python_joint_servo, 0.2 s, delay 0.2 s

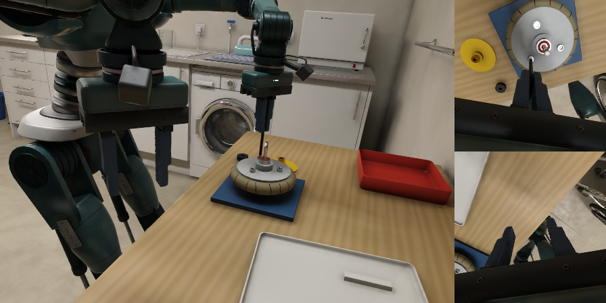R joints 72 96 -77 125 -92 85 -100, 307 -410 183, 0 0 -100, -77 -64 0, 49. L joints 92 7 -102 86 -87 78 -145, 436 -40 152, 0 -1 -100, -69 -73 1, 5. Torso joints 438. Base. Camera 463 -737 371, -14 91 -38, 98 17 6
right.servo_j([1.251, 1.678, -1.351, 2.188, -1.601, 1.476, -1.745])
right.gripper.move(0.049)
left.servo_j([1.611, 0.117, -1.786, 1.501, -1.510, 1.357, -2.524])
left.gripper.move(0.005)
torso.move(0.438)
base.move(0.000, 0.000, 0.000)

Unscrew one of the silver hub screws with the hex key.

left.servo_j([1.598, 0.113, -1.795, 1.496, -1.522, 1.346, -2.524])
left.gripper.move(0.000)
